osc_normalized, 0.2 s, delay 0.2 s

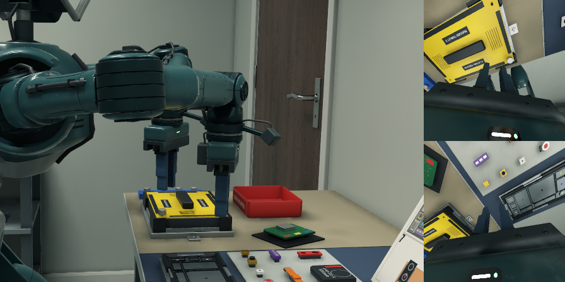R 388 -251 96, -1 -1 -100, -29 -96 1, 23. L 312 -56 101, 1 2 -100, -57 -82 -2, 23. Base. Camera 160 -1318 371, 19 97 -14, 98 -19 3

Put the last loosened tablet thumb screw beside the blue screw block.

[0.000, 0.000, 0.000, 0.000, 0.000, 0.000, 0.59, -0.009, -0.019, -0.070, -0.001, 0.003, -0.014, 0.58, 0.000, 0.000, 0.000]
